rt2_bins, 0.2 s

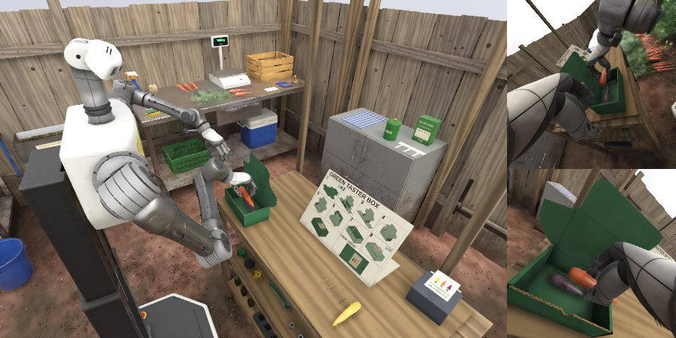R 522 117 988, 17 -2 -99, 99 -1 17, 21, tips 15 30 134, 25 66 135, 7 67 135, -12 66 132. L 469 332 1067, 8 -15 -99, -48 86 -17, 47, tips 13 -19 134, 25 -82 135, 6 -83 135, -12 -83 131. Base. Camera 124 -809 1822, 35 74 -57, 90 -43 0

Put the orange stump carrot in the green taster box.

0 128 140 128 128 127 131 241 128 128 128 128 128 128 128 127 128 128 127 127 128 128 128 128 128 128 139 128 128 128 128 128 128 128 128 128 128 128 128 128 128 128
